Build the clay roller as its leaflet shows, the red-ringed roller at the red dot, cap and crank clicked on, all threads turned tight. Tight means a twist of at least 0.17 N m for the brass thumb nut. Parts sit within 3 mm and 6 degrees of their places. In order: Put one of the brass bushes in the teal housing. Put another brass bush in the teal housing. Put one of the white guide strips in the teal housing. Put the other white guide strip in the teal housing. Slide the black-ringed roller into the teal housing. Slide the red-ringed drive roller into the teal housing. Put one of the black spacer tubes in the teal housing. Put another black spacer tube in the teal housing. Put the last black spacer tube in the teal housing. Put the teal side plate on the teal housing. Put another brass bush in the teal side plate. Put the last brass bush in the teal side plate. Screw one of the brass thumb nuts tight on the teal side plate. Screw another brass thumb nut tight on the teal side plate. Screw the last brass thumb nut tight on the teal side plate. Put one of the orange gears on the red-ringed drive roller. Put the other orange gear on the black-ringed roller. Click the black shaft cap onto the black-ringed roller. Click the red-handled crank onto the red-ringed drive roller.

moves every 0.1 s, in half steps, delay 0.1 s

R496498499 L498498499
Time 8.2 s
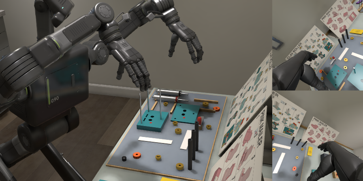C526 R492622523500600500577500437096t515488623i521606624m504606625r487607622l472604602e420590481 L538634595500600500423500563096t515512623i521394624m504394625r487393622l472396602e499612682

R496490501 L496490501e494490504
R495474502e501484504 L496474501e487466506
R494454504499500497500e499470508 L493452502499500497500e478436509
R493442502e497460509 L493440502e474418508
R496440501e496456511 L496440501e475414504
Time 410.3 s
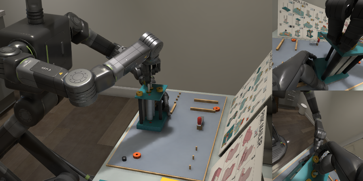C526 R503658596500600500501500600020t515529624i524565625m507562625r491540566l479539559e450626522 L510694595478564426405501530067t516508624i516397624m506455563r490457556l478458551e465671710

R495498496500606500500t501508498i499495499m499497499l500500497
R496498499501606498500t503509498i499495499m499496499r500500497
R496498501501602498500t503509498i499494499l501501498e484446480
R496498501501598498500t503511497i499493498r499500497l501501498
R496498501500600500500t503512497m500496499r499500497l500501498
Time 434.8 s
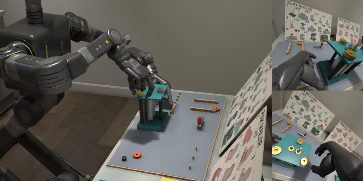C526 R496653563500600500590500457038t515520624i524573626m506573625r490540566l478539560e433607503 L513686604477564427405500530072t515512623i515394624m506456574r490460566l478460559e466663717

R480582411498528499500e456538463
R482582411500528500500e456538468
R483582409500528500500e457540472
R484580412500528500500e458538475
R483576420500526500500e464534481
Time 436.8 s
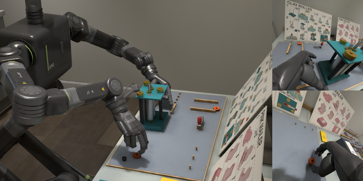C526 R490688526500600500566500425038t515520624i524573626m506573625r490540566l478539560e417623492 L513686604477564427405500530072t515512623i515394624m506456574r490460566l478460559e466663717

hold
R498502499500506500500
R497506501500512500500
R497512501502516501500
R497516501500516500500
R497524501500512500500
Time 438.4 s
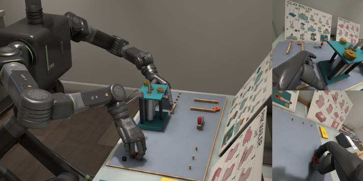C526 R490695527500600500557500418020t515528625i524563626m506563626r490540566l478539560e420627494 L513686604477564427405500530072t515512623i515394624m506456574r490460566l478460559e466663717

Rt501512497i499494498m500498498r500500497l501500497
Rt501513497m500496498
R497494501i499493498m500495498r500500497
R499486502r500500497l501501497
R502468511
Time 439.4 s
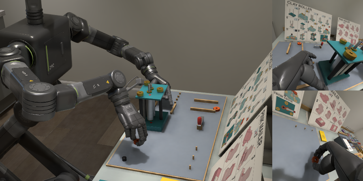C526 R492682534500600500559500419018t515529624i524562626m507563625r490540559l479540553e425621496 L513686604477564427405500530072t515512623i515394624m506456574r490460566l478460559e466663718

R522410584500492500500e556454545
R523408586t502511497r500501499l500501499e558452552
R522410584500494500500e553444554
R521412586500492500500e549426561
R522416588500492500500r500502499l500501499e540406567
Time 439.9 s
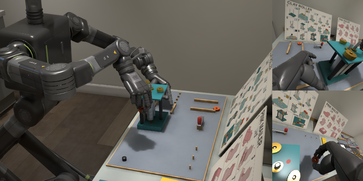C526 R497661554500600500563500422018t515529624i524562626m507563625r490541557l478541551e438611507 L513686604477564427405500530072t515512623i515394624m506456574r490460566l478460559e466663718

R525420593500492500500e540416575 Le502498501
R522440588500492500500e538448573
R520470577502492501500e535478563
R515494556
R508510530
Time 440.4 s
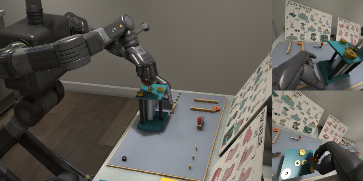C526 R503646575499600500568500427018t515529624i524562626m507563625r490543556l478542550e447596524 L513686604477564427405500530072t515512623i515394624m506456574r490460566l478460559e466663718

R501514511
R497508501501500498500
hold
hold
hold
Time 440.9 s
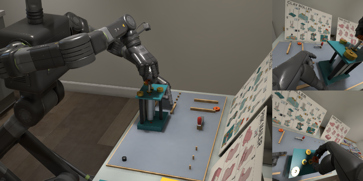C526 R504648579500600501569501427018t515529624i524562626m507563625r490543556l478542550e450596527 L513686604477564427405500530072t515512623i515394624m506456574r490460566l478460559e466663718

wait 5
R498498495
hold
hold
hold
R498498499500502500500
R498498499501504498500
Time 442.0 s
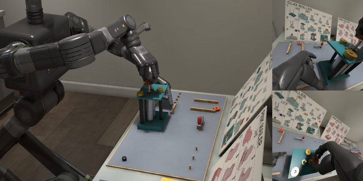C526 R504648579500600501569501427018t515529624i524562626m507563625r490543556l478542550e450596527 L513686604477564427405500530072t515512623i515394624m506456574r490460566l478460559e466663718

R496500499503506499500
R496502499503506499500e500490506
R496502499503506499500e496480505
R498502499e497480508
R498504499e499490504
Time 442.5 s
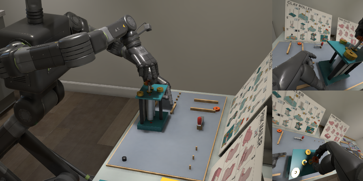C526 R504649579500600502566501425018t515529624i524562626m507563625r490543556l478542550e449595527 L513686604477564427405500530072t515512623i515394624m506456574r490460566l478460559e466663718

R498508499
hold
hold
R496498499
hold
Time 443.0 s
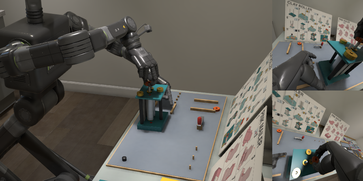C526 R504650579501600502565501424018t515529624i524562626m507563625r490543556l478542550e449594528 L513686604477564427405500530072t515512623i515394624m506456574r490460566l478460559e466662718

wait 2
R498508499
R496518499500502500500
R496528499t502511497m499496499
R499528497502502501500
R499522497
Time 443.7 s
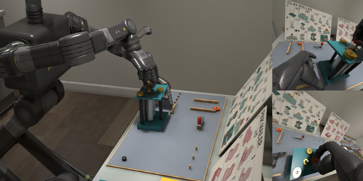C526 R504653579501600502565501424018t515529624i524562626m506563625r490543556l478542550e450596528 L513686604477564427405500530072t515512623i515394624m506456574r490460566l478460559e466662718

R499514497
hold
hold
hold
Rt501509498i499494498m500498499
R496496499t500503500i500498500m500499500
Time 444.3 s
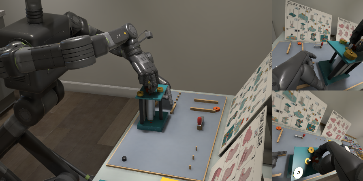C526 R504657579500600503564502424018t515530624i524563626m506562625r490543556l478542550e450598528 L513686604477564427405500530072t515512623i515394624m506456574r490460566l478460559e466662718

Rt500499500i500501500m500501500
Rt500499500i500502500
Rt500498500i500502500m500502500
Rt500498500i500502500m500503500
Rt500497500i500504500m500504500
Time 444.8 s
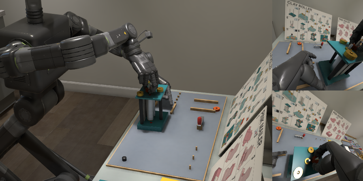C526 R504657579500600503564502424022t515527625i525565626m506563625r490543556l478542550e450598528 L513686604477564427405500530072t515512623i515394624m506456574r490460566l478460559e466662718

Ri500505500m500504500r500499501l500499501
Rt500499500i499503500r500499502l501497503
Rr500498506l500499504
Rr500499504l500499503
Rm501501500r500497504l501500506 Li502500500m499499511
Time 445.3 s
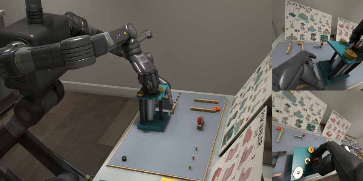C526 R504657579500600503564502424029t515525625i524569626m506568625r490542558l478539553e450598528 L513686604477564427405500530072t515512623i515394624m506456574r490460566l478460559e466662718

Rr500499505 Li505500501m499487534
Li507500501m499456548
Rl500500502 Li506500501m501442538
Lm501452517
Lm501474502
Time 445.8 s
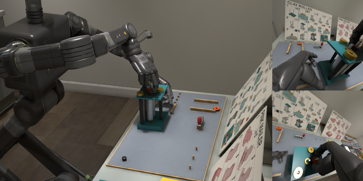C526 R504657579500600503564502424029t515525625i524569626m507569625r491540565l479539559e450598528 L513686604477564427405500530090t515512623i522394624m505420624r490460566l478460559e466662718

Rr500500501
hold
L504498499503500499500t500495501i500505500m500506499
L516498497507498498500t500489501i500511500m500512499
L537496496517496495500t500487501i500510500m500511500
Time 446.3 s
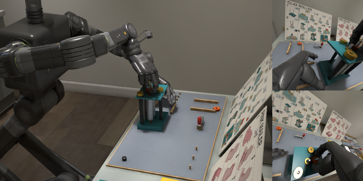C526 R504657579500600503564502424029t515525625i524569626m507569625r491540566l479539560e450598528 L513686604477564427405500530096t515511623i523398625m506395626r490460566l478460559e466662717

L561496494526496492500t500487500m500512500
L581494492534494488500t500488500i501507499m500513500
L592496490538494488500t500487500i501511500m500512500
L595496488540492488500t500487500i500512500m500512500
L594496490540492488500t500489500i500512500m500511500
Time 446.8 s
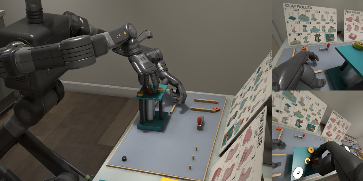C526 R504657579500600503564502424029t515525625i524569626m507569625r491540566l479539560e450598528 L528687604484579441404500526061t515491624i524413625m506416625r490460566l478460559e475660708

L594496490542492489500t500499500i500501500m500501500
L596496491542492489500t500492499i500504499m500504499r500499498l500500499
L597496489542492489500t500499500i500504500m500502500r500499500l500501500
L595500488540492488500t500497500r500500501
L593498488539492490500t500497500i500502500r500500501
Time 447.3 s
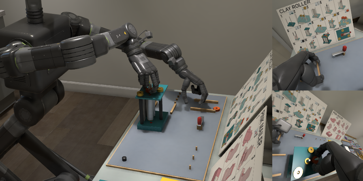C526 R504657579500600503564502424029t515525625i524569626m507569625r491540566l479539560e450598528 L552687603493595470402499520040t515479624i524424625m506425625r490459565l478461559e488652689

L592500490539492490500t501487498i499505499m500506499r500500498l501499498
L579498491534494493500t500498500i500502500m500502500r499500500l501500500
L557498494525496494500t499504500i500500501m500499500r500500501
L531498496515498494500i500498501
hold
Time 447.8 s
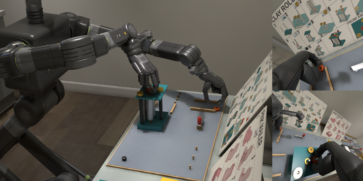C526 R504657579500600503564502424029t515525625i524569626m507569625r491540566l479539560e450598528 L572688602498600497401499515032t515475624i524428625m506428625r490460566l479461559e493642665

L502498501
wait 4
R498498499
hold
hold
L498502499500504500500
L497508501500508500500
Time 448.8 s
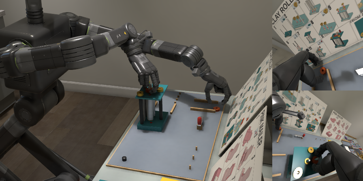C526 R504657579500600503564502424029t515525625i524569626m507569625r491540566l479539560e450598528 L574688602500600500401500515038t515480624i523427626m506426625r490460566l479461559e494641663

L497516501500512500500
L497520501500512500500
L497524501e501508503
L497526501t500498500i500504499m500502500
L497520501t500495500i500506499m500504500
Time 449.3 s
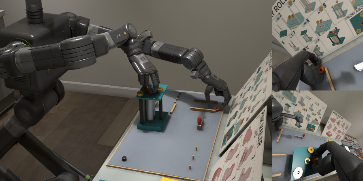C526 R504657579500600503564502424029t515525625i524569626m507569625r491540566l479539560e450598528 L574692603500600500403500522038t515480624i523427626m506426625r490460566l479461559e493643663

Li500506500
L496500499m500504500
Lt500497500i500504500m500504500
Lt500497500i500505500m500504500
Li500505500m500504500
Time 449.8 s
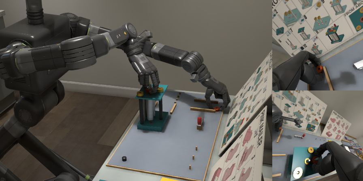C526 R504656579500600503564502424029t515525625i524569626m507569625r491540566l479539560e450598527 L574695603500600500403500522027t515475624i523434625m506432625r490460566l479461559e493644664

Lt500497500i500505500m500504500
Lt500501500i500501499m500504500
Lm500504500
Lm500504500
Li500499500m500504500
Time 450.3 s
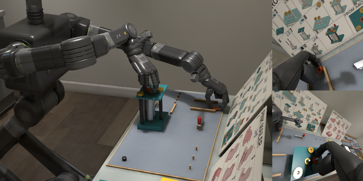C526 R504657579500600503564502424029t515525625i524569626m507569625r491540566l479539560e450598527 L574695603500600500403500522021t515474624i524437625m506438625r490460566l479461559e493644664

Lm500505500
Lt500498500m500500499
Lt501493499i500502500m500501499r500500498l500499499
Lt501490498i500503499m500502498r500500497l500500497
Ll501500497
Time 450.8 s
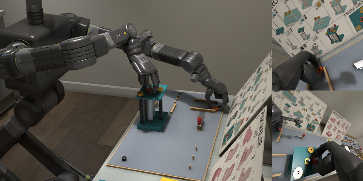C526 R504657579500600503564502424029t515525625i524569626m507569625r491540566l479539560e450598527 L574695603500600500403500522020t515474624i524437625m506440625r490460566l479461559e493644664

Li499504499m500505498r500500497l501500497
Lt500493499r500500497l501499497
R498496499
R498490499 Lr500500497l500500498
R498478499 Li500503499m500504499l500500498
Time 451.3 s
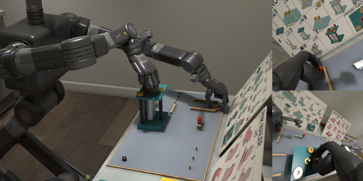C526 R504657579500600503565502424029t515525625i524569626m507569625r491540566l479539560e450598527 L574695603500600500403500522018t515472624i523438625m506440625r490460561l479460555e493644664

R496460494500496500500 L498490499r500499497l500500498
R493444489500492500500e480468485 L496478501
R488448475498482499500 L484454497
R483462462498472499500 L467434493500496500500r499499498l500499499
R478478452500462500500 L439418485500492500500
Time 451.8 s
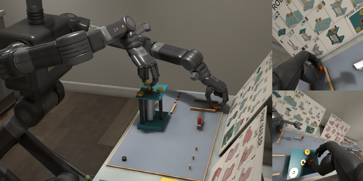C526 R503648577500600503568502427029t515525625i524569626m507569625r491540566l479539560e447593525 L573692603500600500402500522018t515472624i524438625m506440625r490459558l479460552e494643665

R478484448501458498500 L418420480502486501500t500492498
R477490443501458498500 L402422477502486501500t500491498i499504499m500505498r500499499l500499499e504480520
R479490444498458499500 L400422476500484500500t500490497
R479490446498458499500 L400422478500484500500m500506497r500499499
R478492448500458500500 L398426477499484502500t500489497i499505499m499507497
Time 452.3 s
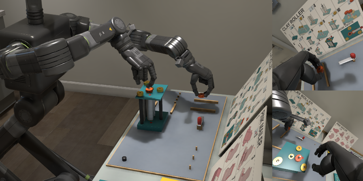C526 R499644565500600502588501453029t515525625i524569626m507569625r491540566l479539560e434594508 L556674598501600500401501513018t515472624i524438625m507440625r490458556l478459551e495639671

R479492446500458500500 L396426477501484503500
R479492446500458500500 L397426475501484503500
R479490446498458499500 L395428474502484501500e505468461
R479490446500458500500e430518459 L390436475500484500500e506450464
R478490448500458500500 L386444475500484500500e506432464
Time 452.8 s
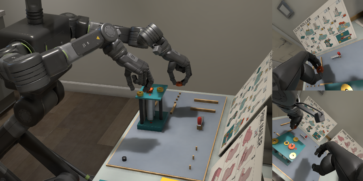C526 R495643552499600501599501485029t515525625i524569626m507569625r491540566l479539560e418600495 L532657592500600500400500500017t514472624i523438625m506441625r490457556l478458551e496635666

R478490448500458500500 L388456476501484503500e504422463
R478490448498458499500 L402478479501486503500e500430462
R480490447498458499500 L423498484501488503500e498444470
R480490449498458499500 L452512492e498464487
R479492450498458499500 L477516498499496502500e498480493
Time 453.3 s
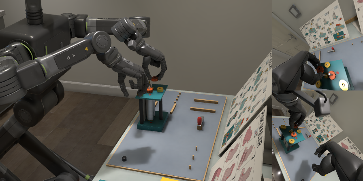C526 R490641539499600501598501519029t515525625i524569626m507569625r491540566l479539560e404604488 L509649586501600500401501488017t514472624i523438625m506441625r490457556l478458550e497620659

R480490453501460498500 L493512502e500492500
R482490454501462498500
R485492463500468500500
R488494475498478499500
hold
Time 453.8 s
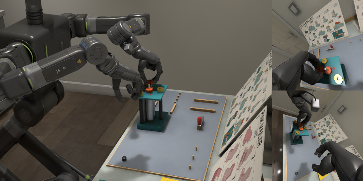C526 R486640527500600501588500548029t515525625i524569626m507569625r491540566l479539560e396608485 L506652585500600500401500486017t514472624i523438625m506441625r490457556l478458550e496617658

hold
R499498502
hold
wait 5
R500498506 L499498504
R499498508 L498498506
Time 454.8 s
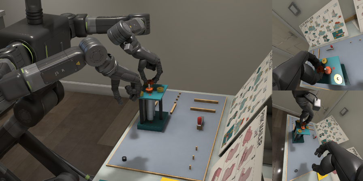C526 R485639525500600500585500552029t515525625i524569626m507569625r491540566l479539560e395609485 L506652585500600500401500486017t514472624i523438625m506441625r490457556l478458550e496617658

hold
hold
hold
L501498504500498500500
L501500504499496502500e499488497
L502502507499492502500e499482502
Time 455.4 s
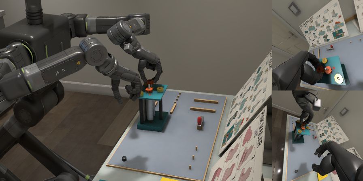C526 R485639526500600500585500552029t515525625i524569626m507569625r491540566l479539560e396609485 L506652586500600500401500486017t514472624i523438625m506441625r490457556l478458550e497617659

L502502507497492501500e499480502
L502504507497492501500
L501504504e499486502
R499496502 L499504504e499484502
L499504504e499482502
